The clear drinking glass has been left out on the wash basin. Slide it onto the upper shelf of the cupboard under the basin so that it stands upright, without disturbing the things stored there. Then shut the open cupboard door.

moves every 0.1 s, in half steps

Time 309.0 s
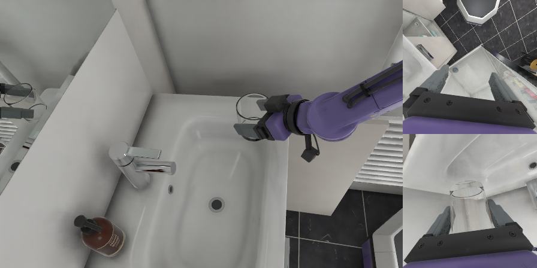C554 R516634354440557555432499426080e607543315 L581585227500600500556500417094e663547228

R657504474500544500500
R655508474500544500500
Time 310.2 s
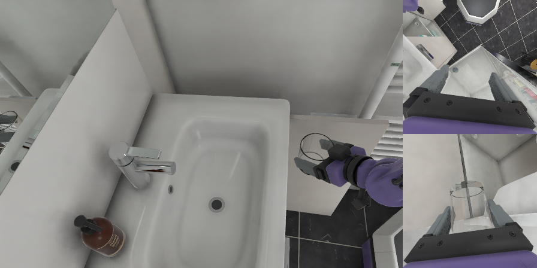C554 R551670346451556567419500441080e598558297 L581585227500600500556500417094e663547228

R492636482498450498500
R492632480498448498500
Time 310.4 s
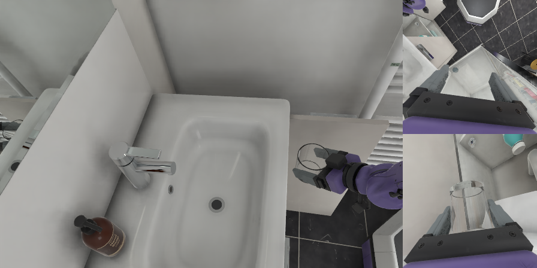C554 R550680345443556560428500431080e593569292 L581585227500600500556500417094e663547228

R494632480498448498500
R492630480498446498500e456650478
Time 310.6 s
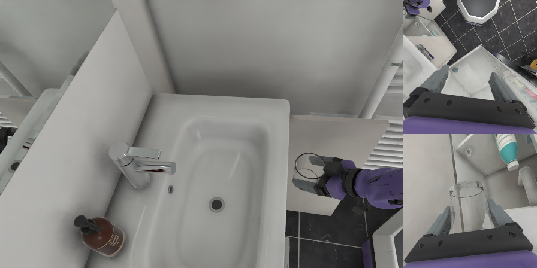C554 R549691343435556551438500422080e589580289 L581585227500600500556500417094e663547228

R494630480498448500500e459648493
R494624480498450500500e471648500
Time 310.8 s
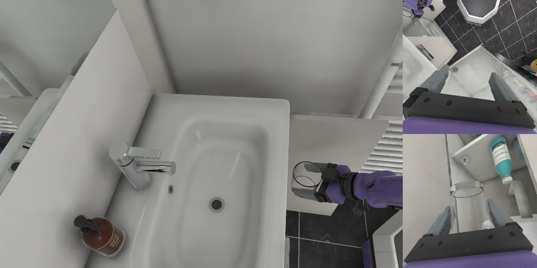C554 R548701342429557542450500414080e585592288 L581585227500600500556500417094e663547228

R496616483498454500500
R495596487500460500500
